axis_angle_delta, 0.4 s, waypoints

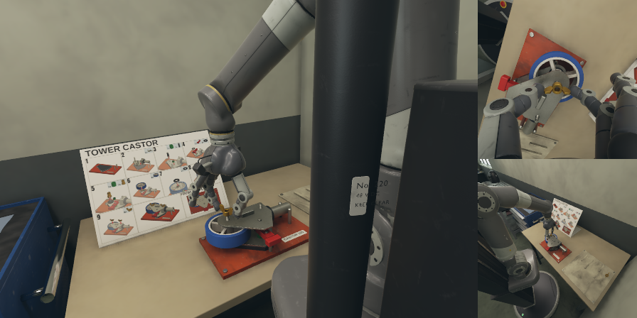R 345 256 116, 1 2 -100, 67 75 2, 45, tips 0 -35 176, 30 99 174, 0 32 178, -30 99 174. Base. Camera -244 256 435, 95 -7 -31, -9 -99 -6

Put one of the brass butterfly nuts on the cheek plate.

position: 0.0 0.0 -0.5; rotation: 0.54 -0.84 0.06 0.1; gripper: 3.0; thumb: 0.0 0.6 -0.1; index: 0.0 0.1 -0.1; middle: 0.0 -0.8 -0.2; ring: 0.0 0.1 0.0
base: 0.0 0.0 0.0
